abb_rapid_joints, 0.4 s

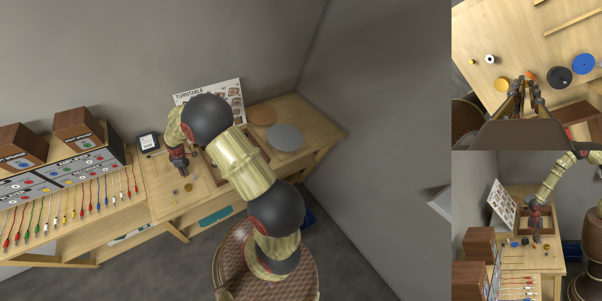R joints -19 18 35 90 1 37 -54, 558 189 74, -1 1 -100, 95 -30 -1, 8. Torso joints 277. Base. Camera 45 166 899, 54 -24 -80, -41 -91 0
MoveAbsJ [-19.3,18.4,34.8,90.0,1.1,36.7,-53.9], vmax, fine, tool0;
g_MoveTo 8.5;
Set_torso [276.6];
Set_base [0.0,0.0,0.0];

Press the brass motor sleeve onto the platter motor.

MoveAbsJ [-9.9,13.8,34.4,93.4,0.5,38.6,-62.7], vmax, fine, tool0;
g_MoveTo 0.2;
